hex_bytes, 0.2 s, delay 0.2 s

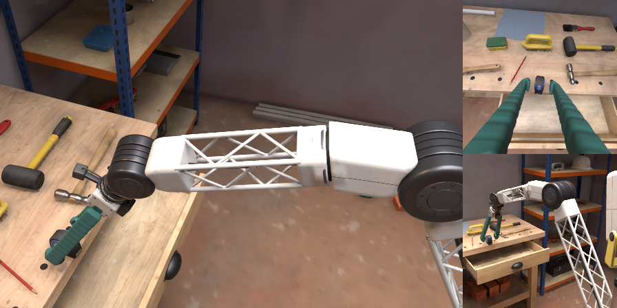R -321 959 640, -48 86 18, 35 0 94, 76. Camera 1899, 6 70 71, 100 -9 0

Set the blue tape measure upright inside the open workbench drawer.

8067FA810800800800B19
